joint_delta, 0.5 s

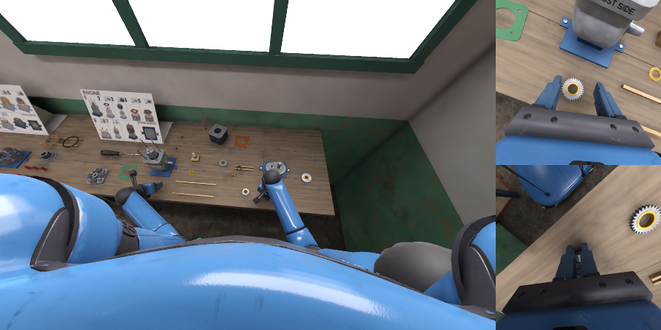R joints -25 -1 95 0 -95 53, 396 -68 17, -1 0 -100, 47 88 -1, 15. L joints 56 0 92 26 -67 131, 400 538 40, 56 13 -82, 22 -98 0, 62. Torso joints 801. Base. Head 5 60. Camera 97 6 860, 50 4 -87, 9 -100 0

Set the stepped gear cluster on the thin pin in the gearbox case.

R530518524522445473499 B500500500 E500499
